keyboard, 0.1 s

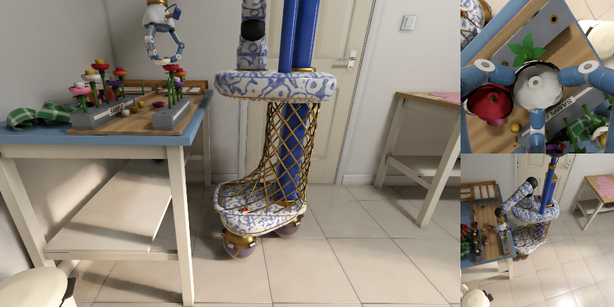R -216 10 761, 0 99 -14, -94 -5 -34, 47, tips 0 -33 135, 28 15 133, -25 15 132. Base. Camera 1015, 0 39 92, 100 -1 0

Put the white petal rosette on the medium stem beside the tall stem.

> a4 k1 x14
